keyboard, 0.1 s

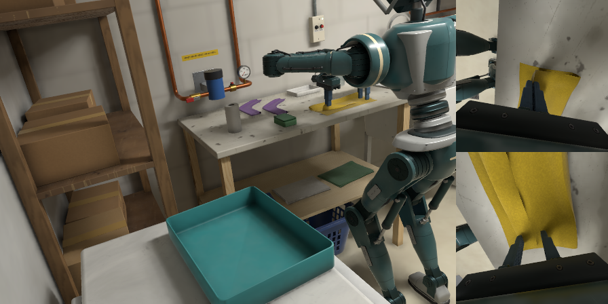R 594 493 1686, 0 100 -2, -36 1 93, 35. L 391 464 1563, -2 100 5, -38 -6 92, 2. Base. Camera 1390, -5 38 92, 99 14 0

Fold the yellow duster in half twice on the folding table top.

R> f2 L> z3
